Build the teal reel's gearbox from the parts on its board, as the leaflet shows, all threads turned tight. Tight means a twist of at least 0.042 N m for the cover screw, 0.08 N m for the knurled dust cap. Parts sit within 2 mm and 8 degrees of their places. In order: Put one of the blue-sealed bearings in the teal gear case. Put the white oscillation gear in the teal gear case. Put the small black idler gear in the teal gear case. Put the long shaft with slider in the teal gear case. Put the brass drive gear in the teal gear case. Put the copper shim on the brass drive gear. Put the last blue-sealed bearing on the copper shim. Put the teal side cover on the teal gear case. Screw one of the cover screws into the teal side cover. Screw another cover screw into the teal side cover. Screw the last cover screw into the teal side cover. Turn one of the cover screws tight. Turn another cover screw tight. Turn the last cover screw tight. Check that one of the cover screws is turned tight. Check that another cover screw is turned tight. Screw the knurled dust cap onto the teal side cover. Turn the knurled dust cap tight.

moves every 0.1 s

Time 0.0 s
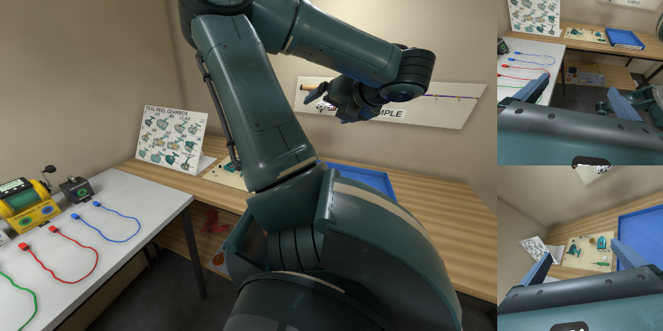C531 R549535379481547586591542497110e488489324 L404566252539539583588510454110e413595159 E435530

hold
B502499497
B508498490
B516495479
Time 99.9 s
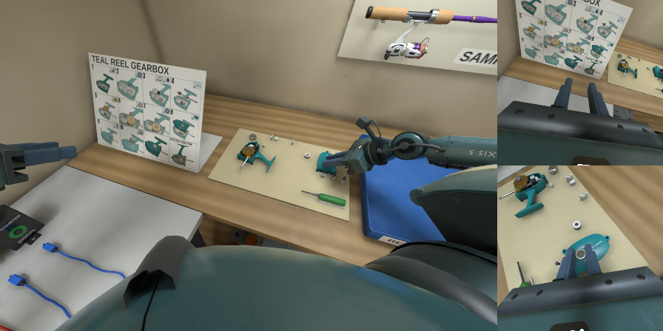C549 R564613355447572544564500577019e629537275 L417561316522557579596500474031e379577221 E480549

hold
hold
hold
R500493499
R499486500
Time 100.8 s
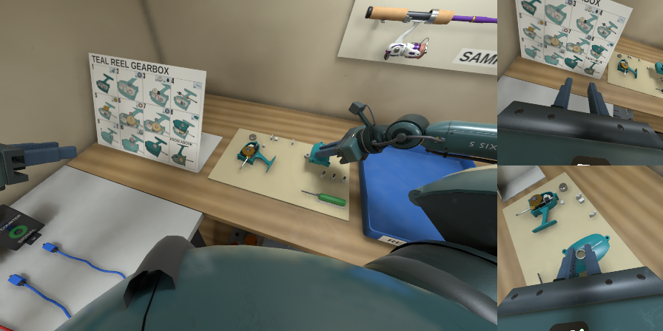C548 R553602355448572546566499575018e629536276 L417561316522557579596500474031e379577221 E480549

R442493506500505501500
R439494507500506501500
R438494507500506500500
R439494507501506500500
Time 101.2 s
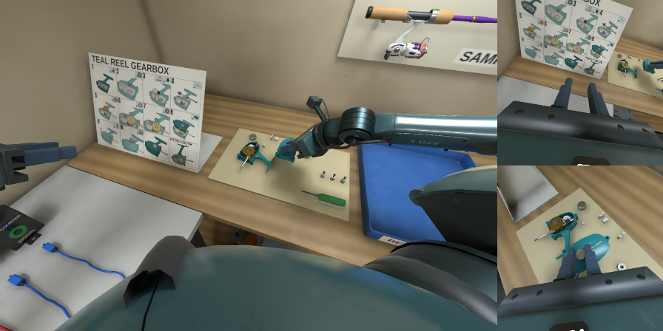C549 R527600358452572550572500570018e621543296 L417561316522557579596500474031e379577221 E480549

R444497506501506500500e464516549
R452501505500505501500e464512541
R468504503500503501500
R483505501500502500500
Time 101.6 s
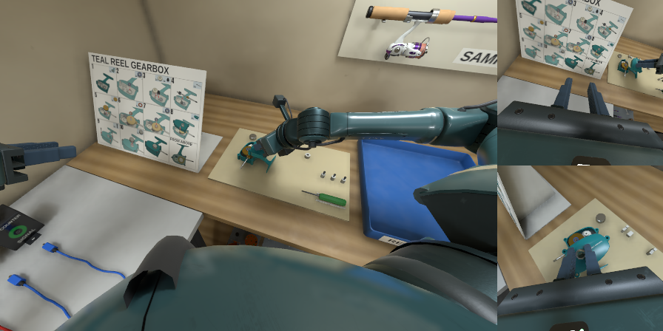C549 R509600360455572553576500565018e607549313 L417561316522557579596500474031e379577221 E480549

R494504500
hold
hold
hold
R498499502
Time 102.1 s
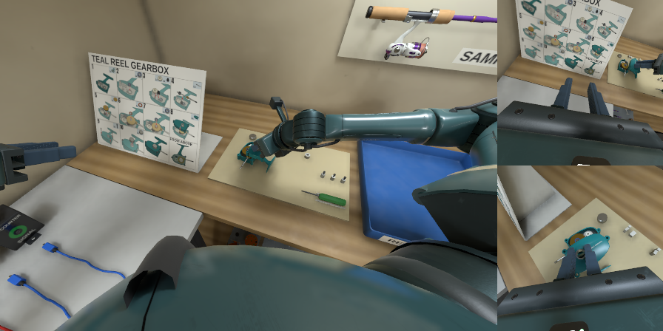C549 R508601360455572553576500565018e605550315 L417561316522557579596500474031e379577221 E480549

R495499505
R490499509
R487499513
R487500513500501501500
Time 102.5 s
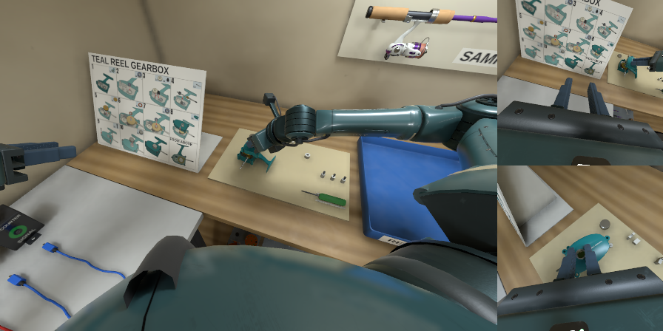C549 R504601364455572553576500564018e602551318 L417561316522557579596500474031e379577221 E480549

R489501511
R492502507
R495501504
hold
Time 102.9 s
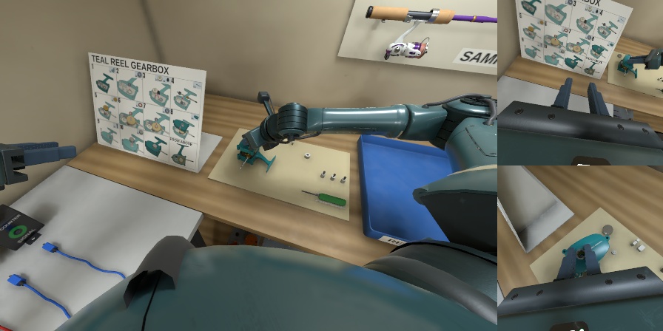C549 R501601367455572553577500564018e598552320 L417561316522557579596500474031e379577221 E480549

R500500500
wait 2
R500501500
R500502499
R499503499
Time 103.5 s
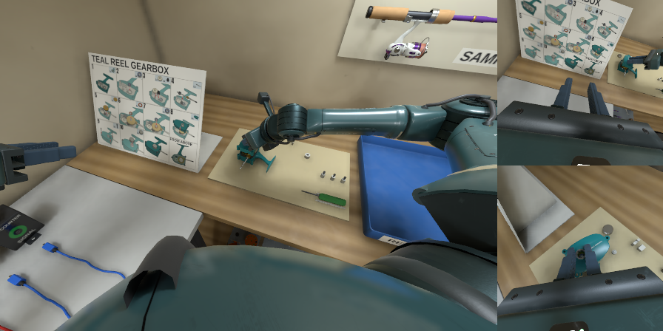C549 R501602367455572553577500564018e598552320 L417561316522557579596500474031e379577221 E480549

R499505500
R500506500
R500506500
R500505500
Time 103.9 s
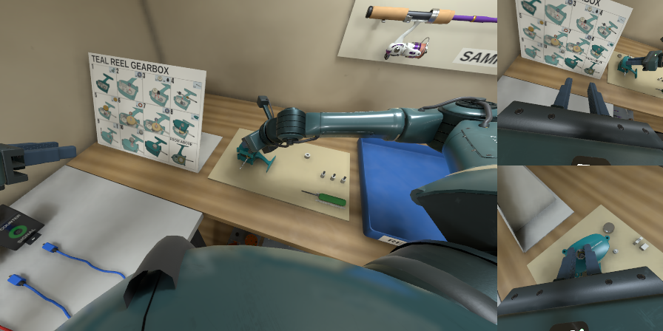C549 R501604367455572553577500564018e598553320 L417561316522557579596500474031e379577221 E480549

R500505500
R500505500
R500505500
R501505500
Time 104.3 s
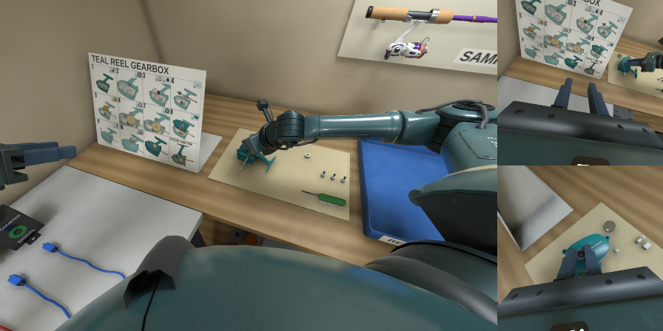C549 R501607367455572553577500564018e597554320 L417561316522557579596500474031e379577221 E480549

R501505500
R501504500
R500504500
R500504500
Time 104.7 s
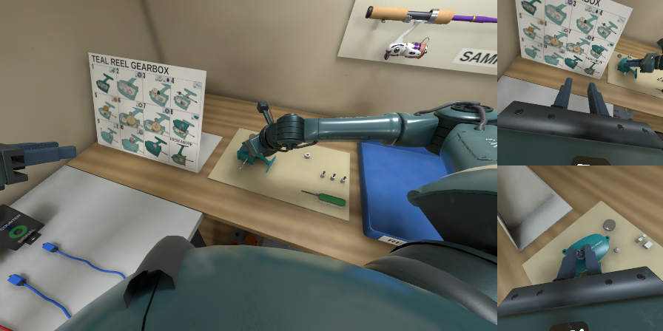C549 R501608367455571554577500564018e597555320 L417561316522557579596500474031e379577221 E480549

hold
R500500500
hold
hold
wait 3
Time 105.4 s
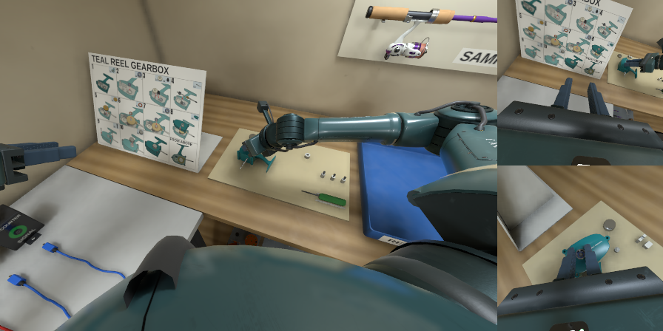C549 R501608367455572554577500564018e597555320 L417561316522557579596500474031e379577221 E480549

R500500500500500500510
R500500500500500500508
hold
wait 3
R500494500
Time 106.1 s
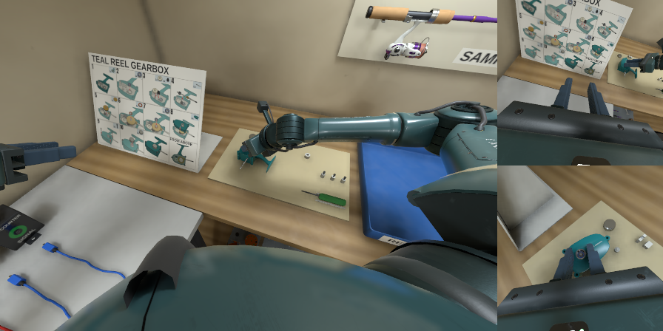C549 R501608367455572554577500564026e597555320 L417561316522557579596500474031e379577221 E480549

R502487499500499499500
R511482496501494494500
R524482491502488487497
R540489485502479479500
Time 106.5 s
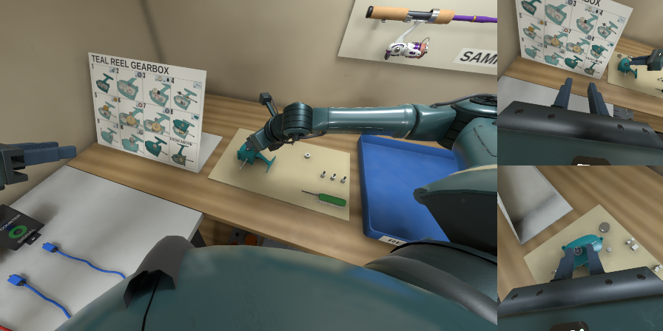C549 R506601365458575551571492570023e601550318 L417561316522557579596500474031e379577221 E480549

R553498480502470472500
R561502477501464470500
R563504475499462471497
R564505474497460473500
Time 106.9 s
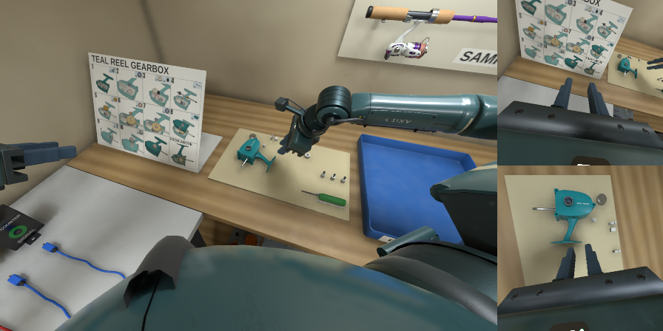C549 R530601356471589535521471593020e614542306 L417561316522557579596500473031e379577221 E480549

R565505474495458474500
R565504474493456477500
R563503475492456480497
R559505477491460483500
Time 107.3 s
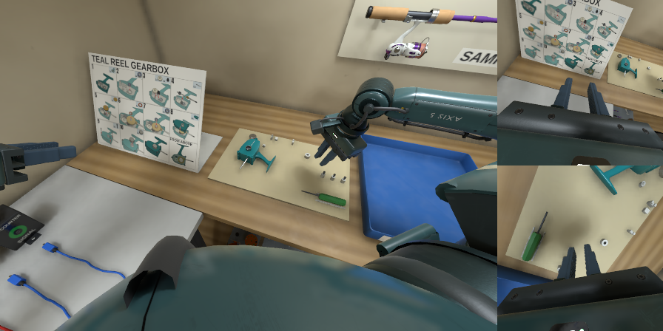C549 R557602345487598513453482586017e624540292 L417561316522557579596500473031e379577221 E480549

R551508480491465486500
R535509487493476491500
R520508493496487495500
R508505497498494498500
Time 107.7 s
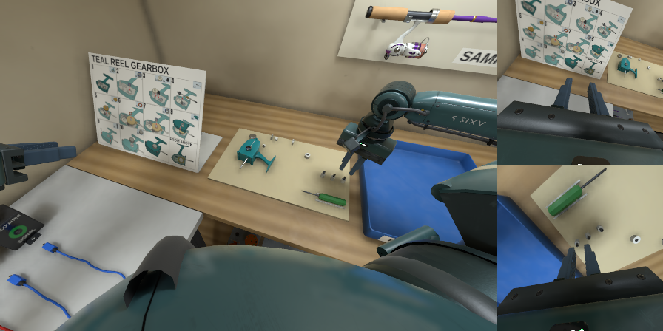C549 R573605338498600501423498564017e626539285 L417561316522557579596500474031e379577221 E480549

R503502499499498499500
hold
hold
hold
L503500501500501500500
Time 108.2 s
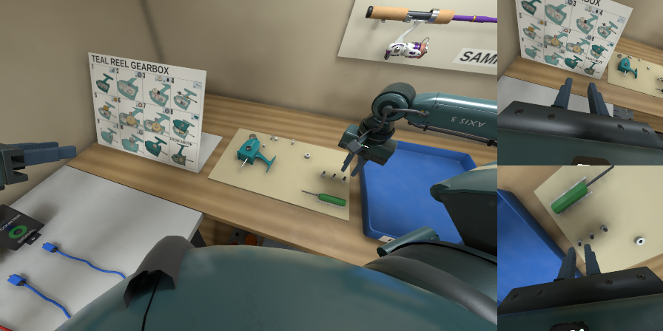C549 R574606338499600500422499562017e626539285 L417561316522557579596500474031e379577221 E480549

L509500503501504499500
L519500505503509497500e502503504
L529499506505514495500e503504505
L538498507506517493500e504506509
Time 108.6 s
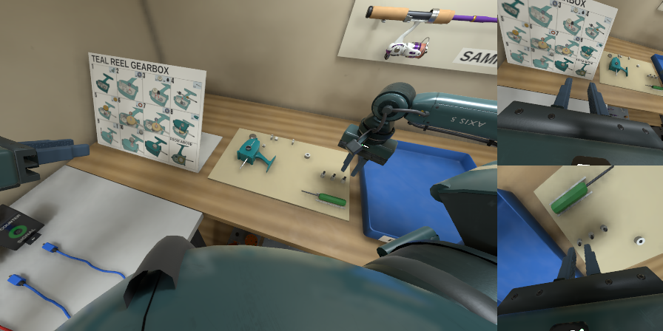C549 R574606338499600500422500562017e626539285 L425561318534553578592497462031e380579222 E480549

L547495508508520491500e506508512
L553490507511522489500e508509514
L557485505514523486500e509510516
L558480504516523483500e510511518
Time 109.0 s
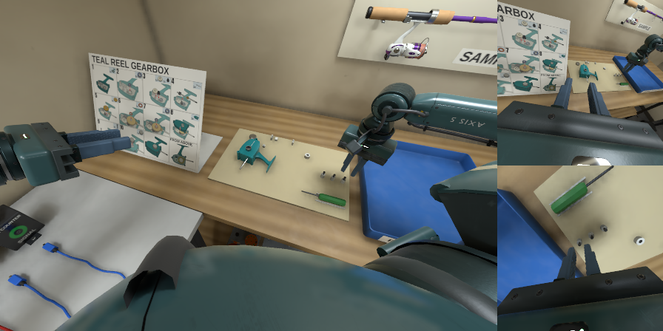C549 R574606338499600500422499562017e626539285 L447557321564534569575492434031e383583229 E480549

L557475504517520480500e512511521
L554471504517517477500e513510523
L548471505516512476500e515510524
L541473510513507475500e517509525
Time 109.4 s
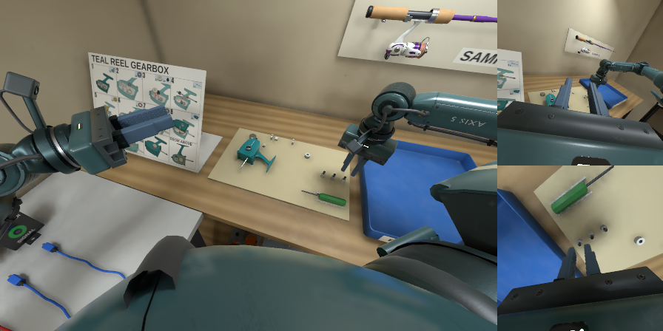C548 R571607340499600500422500562017e624540287 L467546324584494554553491416031e386587239 E480549

L536478515510501476500e518507526
L532487521506496478500e519506526
L529499526501491483500e520505526
L528513530496488488500e520504525
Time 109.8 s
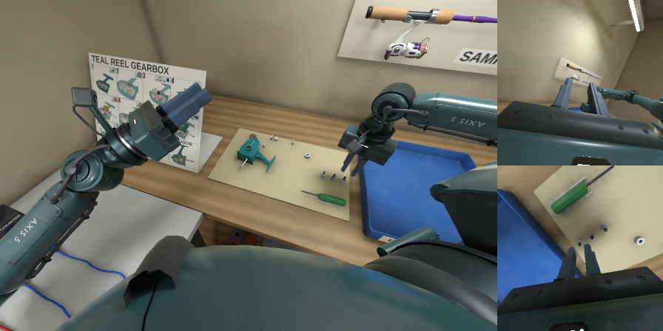C549 R574606338499600500422499562017e626539285 L484540332575464555552482417031e396589250 E480549

L529526530492486494500e520502525
L531538528489485500500e519499524
L533552525485485508500e519497523
L532558518485487513500e518497522
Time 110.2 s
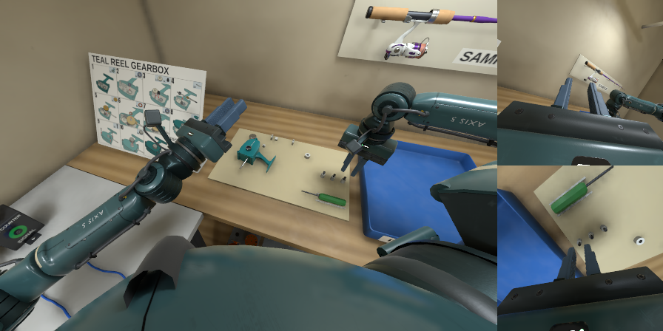C549 R574606338499600500422499562017e626539285 L497555344561473574568470433031e405590260 E480549

L529562511485489517500e516496520
L525563504486491520500e516495518
L521561498487493522500e515494516
L516557494488495522500e513495514
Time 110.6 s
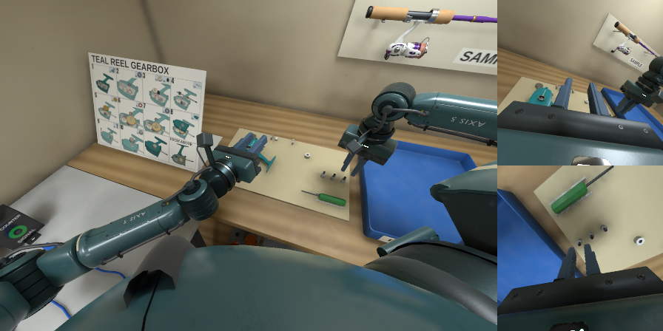C549 R574606338499600500422499562017e626539285 L509582346553505585584479449031e413589267 E480549

L511550492489497521500e511495512
L508541491491499518500e509496510
L505531492493499515500e507496508
L502522493495500511500
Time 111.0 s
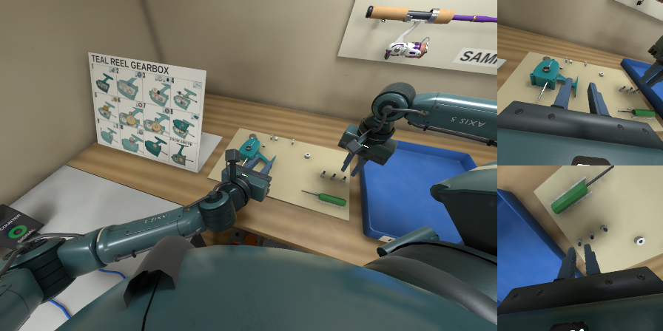C548 R571607340499600500422500562017e624540287 L509601344545530584589496454031e414588273 E480549

L501512496498500506500
L500505499499500502500
hold
hold
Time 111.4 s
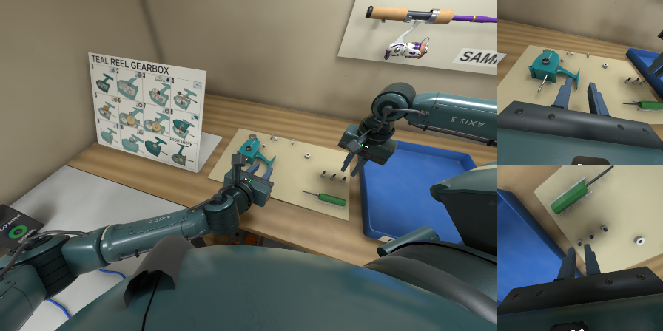C549 R574606338499600500422499562017e626539285 L513604342544534583589500453031e418587272 E480549

L500499500
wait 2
R500504500 L501504502500500500497
R500509500500500499496 L502508505500500500493
R500514500500501499500 L503515508
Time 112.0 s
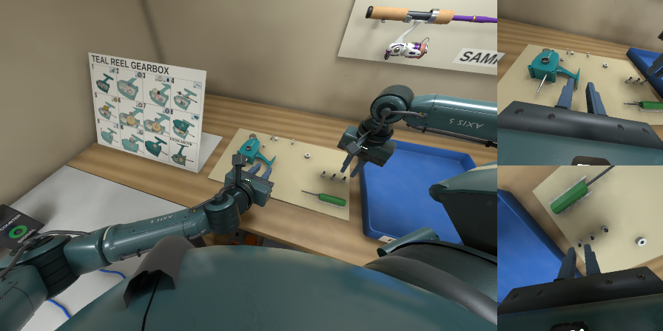C549 R574608338500600500422500562016e626539286 L513605343544534583589500454024e418587272 E480549

R500516500 L504518511500499500500
R501513500 L505518512
R501508500 L506514512
L504509509
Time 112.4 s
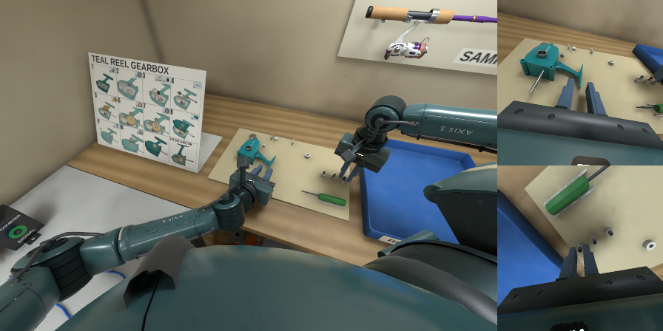C549 R574613338500600500422500563013e626540287 L515612348543534584589500454024e423589272 E480549

L502505506
R499500500 L501502503
hold
hold
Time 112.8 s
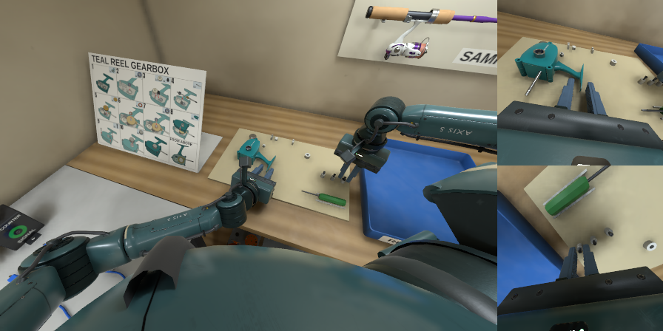C549 R574613338500600500422500563013e626540287 L516614349543534584589500454024e424590273 E480549

R500500500500500500495 L500500500500500500493
hold
L500500500500500500493
R500500500500500500497
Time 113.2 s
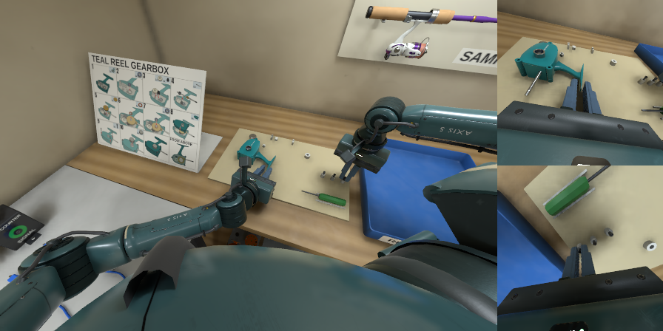C549 R574613338500600500422500563006e626540287 L516614349543534584589500454012e424590273 E480549

L500500500500500500496
hold
R500500500500500500504 L500500500500500500497
hold
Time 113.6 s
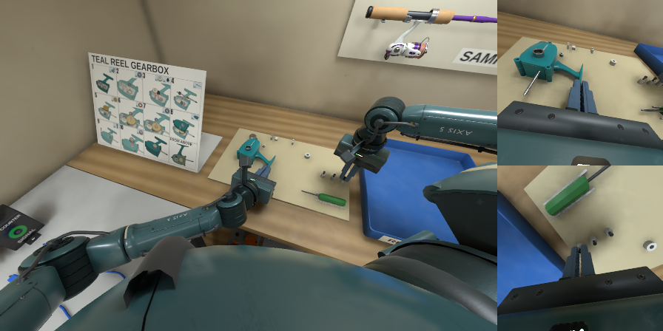C549 R574613338500600500422500563005e626540287 L516614349543534583589500454003e424590273 E480549

hold
hold
L500499500501500500497
hold
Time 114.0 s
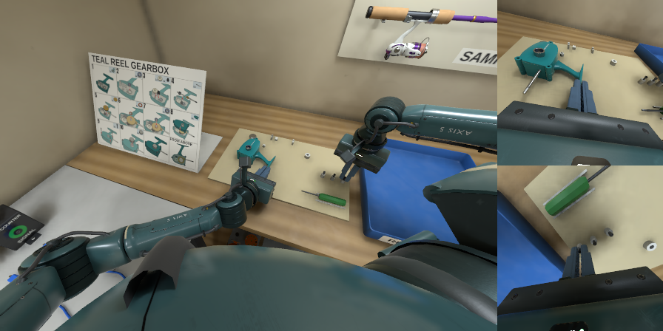C549 R574613338500600500422500563006e626540287 L516614349543534584589500455002e424590273 E480549

hold
L501500500500500500504
hold
R500498500 L501500499
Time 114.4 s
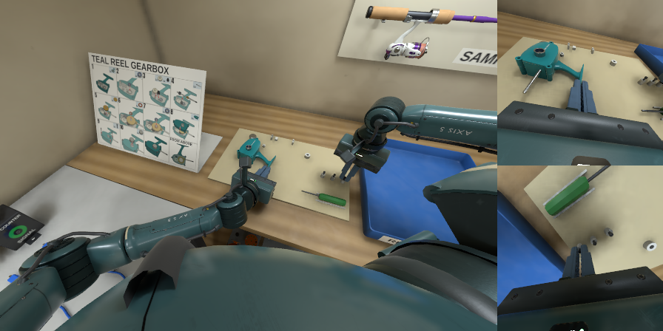C549 R574613338500600500422500563006e626540287 L516614349542534584589500455002e424590272 E480549

R500496500
R500490500 L503500497
R500481500 L505499495
R496475501500497500500 L506499494
